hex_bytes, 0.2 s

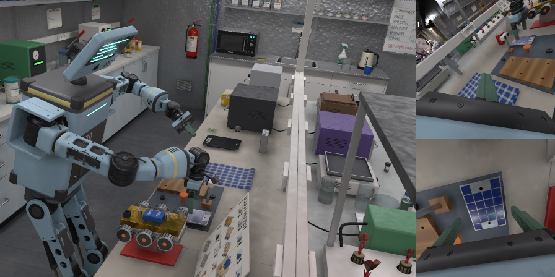R 18 873 1463, -1 100 -2, -20 -2 -98, 109. L -7 741 1915, 59 31 -74, -71 64 -29, 0. Base. Camera 953, 3 37 93, 100 -9 0

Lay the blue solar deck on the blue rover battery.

8078018A08117EA81B02A800800800800800800FFC800800800
